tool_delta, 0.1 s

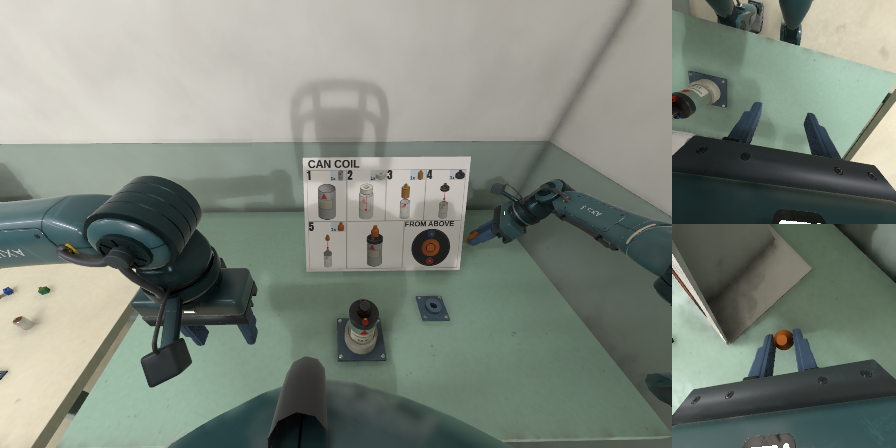R 402 497 500, -44 86 25, 48 0 88, 25. L -154 343 152, 0 100 0, -100 0 -2, 60. Base. Camera 1344, 0 67 75, 100 0 0

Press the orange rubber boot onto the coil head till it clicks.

R505486478500500500475 L500500500
